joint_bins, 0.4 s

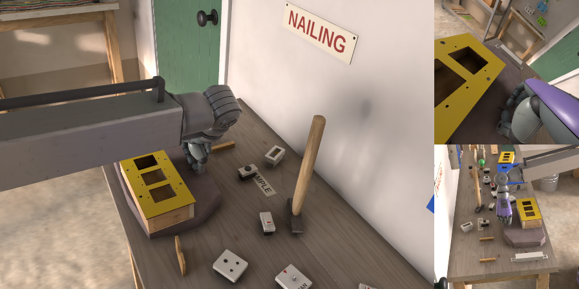R joints -8 83 314 29 -80 -87, 815 196 39, 0 -14 -99, -1 99 -14, 0, tips 18 35 104, 19 60 104, 6 36 87, -9 31 79, -18 32 70. Torso joints 674. Base. Camera 569 -379 601, 37 70 -62, 90 -44 3

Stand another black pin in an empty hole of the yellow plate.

128 127 129 128 129 127 0 128 128 128 128 128 128 128 128 128 128 128 128 128 128 128 128 128 128 128
